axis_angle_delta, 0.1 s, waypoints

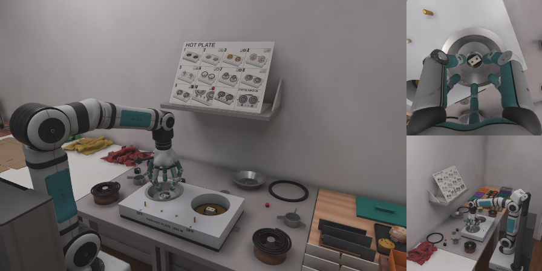R 442 -70 90, 0 1 -100, 100 0 0, 61, tips 0 -38 146, 36 -12 147, 23 31 146, -23 32 146, -37 -12 146. Base. Camera -315 -622 609, 84 43 -33, 45 -89 -1

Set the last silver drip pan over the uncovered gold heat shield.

position: 3.8 -3.3 2.3; rotation: -0.94 -0.35 -0.05 0.4; gripper: 5.9; thumb: 0.0 -0.1 0.0; index: 0.1 0.0 0.0; middle: -0.1 -0.1 0.0; ring: 0.0 -0.1 0.0; little: 0.1 0.0 0.0
base: 0.0 0.0 0.0
